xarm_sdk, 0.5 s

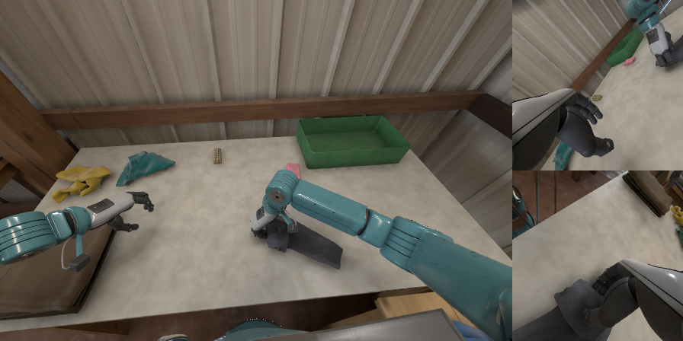R 391 -101 26, -6 -42 -91, 12 90 -42, 41, tips 15 19 124, 21 74 126, 4 75 125. L 435 264 143, 21 -15 -97, -79 56 -26, 41, tips 15 -19 125, 21 -74 125, 4 -74 125. Base. Head -8 48. Camera 123 -11 633, 66 -9 -74, -14 -99 0
right.set_servo_cartesian([390.7, -101.4, 26.2, -155.0, 0.0, 172.1])
right.set_gripper_position(360)
right.move_thumb(14.8, 18.9, 124.5)
right.move_index(21.3, 74.5, 125.6)
right.move_middle(3.8, 74.6, 125.2)
left.set_servo_cartesian([435.0, 264.4, 142.6, -165.1, 0.1, -125.4])
left.set_gripper_position(359)
left.move_thumb(15.0, -18.8, 124.7)
left.move_index(21.3, -74.4, 125.2)
left.move_middle(4.1, -74.2, 125.3)
base.move(0.0, 0.0, 0.0)
head.move(-8.0, 48.0)

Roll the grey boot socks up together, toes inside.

right.set_servo_cartesian([390.5, -104.2, 23.9, -155.0, 0.0, 172.1])
right.set_gripper_position(0)
right.move_thumb(18.0, 56.0, 113.5)
right.move_index(20.0, 48.7, 118.4)
right.move_middle(4.5, 59.6, 121.3)
left.set_servo_cartesian([435.0, 264.6, 142.6, -165.1, 0.1, -125.4])
left.set_gripper_position(356)
left.move_thumb(14.9, -18.8, 124.7)
left.move_index(21.5, -74.2, 125.3)
head.move(-8.1, 48.0)
